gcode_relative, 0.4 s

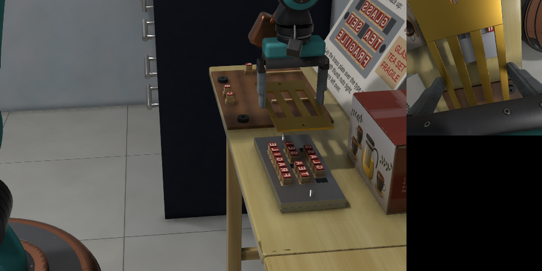R 693 120 100, 1 -2 -100, -98 -18 0, 104. Camera 613 -1014 606, -7 88 -46, 100 7 -2

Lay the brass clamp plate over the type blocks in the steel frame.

G91 G1 X5.1 Y-75.3 Z-11.4 A0.9 B0.7 C0.6 S94.0
